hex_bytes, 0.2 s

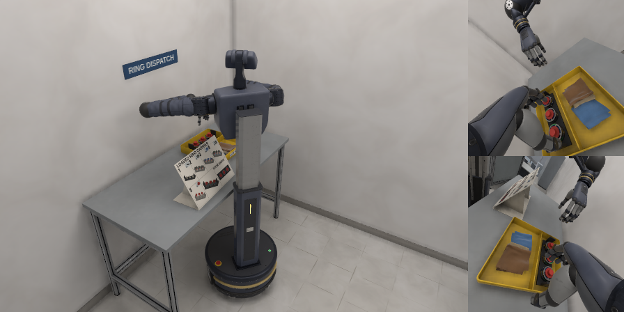R -26 984 2294, 0 100 0, -74 0 -67, 80, tips 15 -1 124, 21 94 125, 4 94 125, -13 95 122, -27 93 108. L -217 966 2091, 1 100 1, -48 1 -88, 80, tips 15 1 124, 21 -94 125, 4 -94 125, -12 -95 121, -28 -94 108. Base. Camera 1246, 0 51 86, 100 0 0

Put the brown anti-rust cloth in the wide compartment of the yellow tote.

7FB7FB7F67F27FB80D2AB8008008008008008008008008008008008008008008007F08027FB8008008002BC800800800800800800800800800800800800800800800800800800
